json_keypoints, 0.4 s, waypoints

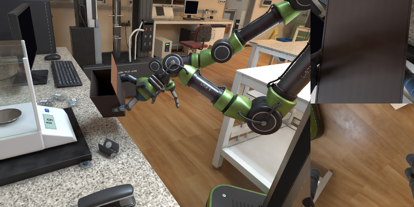R 600 -221 765, 0 0 -100, 100 0 0, 126, tips 0 -75 146, 12 74 147, -12 74 147. L 707 209 988, 93 1 -37, -26 74 -62, 105, tips 0 61 146, 12 -61 147, -12 -61 147. Camera 392 898 1355, 21 -86 -47, -96 -27 8
{"right": {"points": [600.3, -221.2, 884.8, 527.0, -221.2, 765.0, 673.1, -221.2, 764.7], "thumb": [0.0, -74.8, 145.6], "index": [11.5, 73.6, 146.7], "middle": [-11.5, 73.6, 146.7]}, "left": {"points": [595.6, 208.1, 1032.6, 691.0, 255.5, 949.2, 723.1, 163.2, 1027.1], "thumb": [0.0, 61.0, 145.9], "index": [11.5, -61.1, 146.9], "middle": [-11.5, -61.0, 146.8]}}

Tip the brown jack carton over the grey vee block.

{"right": {"points": [600.1, -221.0, 885.0, 526.9, -221.0, 765.1, 673.0, -221.0, 764.9]}, "left": {"points": [617.3, 183.5, 1027.1, 706.1, 256.9, 962.7, 744.5, 160.6, 999.9], "thumb": [0.0, 53.3, 147.6], "index": [11.5, -53.7, 147.8], "middle": [-11.5, -54.5, 147.8]}}
